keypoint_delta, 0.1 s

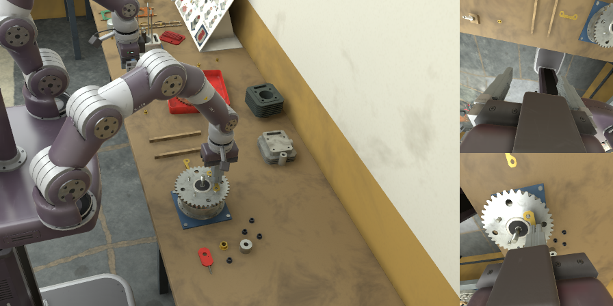R 54 1081 1026, -1 100 0, 95 1 32, 1. L -213 888 1225, 0 100 1, 32 1 -95, 94. Base. Camera 1199, 6 69 72, 100 -9 0

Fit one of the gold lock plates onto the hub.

R500505500505500501496500498 L500500500 B500500500
